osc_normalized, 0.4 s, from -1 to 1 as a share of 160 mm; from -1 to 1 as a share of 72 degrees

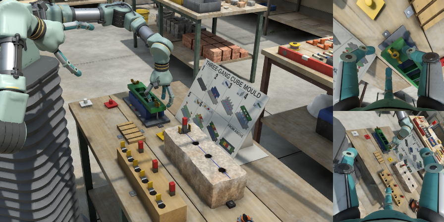R 358 -69 466, 19 79 -58, 97 -23 2, 142, tips 0 -82 147, 71 41 147, -71 41 147. L 526 327 109, -2 1 -100, -86 -50 1, 68, tips 0 43 147, 36 -21 146, -36 -20 147. Base. Camera 882 -1011 831, -21 85 -49, 97 24 0

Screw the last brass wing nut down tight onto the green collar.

[0.000, 0.000, 0.000, 0.000, 0.000, 0.000, -1.00, 0.000, 0.000, 0.000, 0.000, 0.000, 0.000, 0.000, 0.000, 0.000, 0.043, 0.146, 0.002, -0.007, -0.009, 0.000, -0.04, 0.000, 0.000, 0.000, 0.000, 0.000, 0.000, 0.000, 0.000, 0.000, 0.000, 0.000, 0.000]
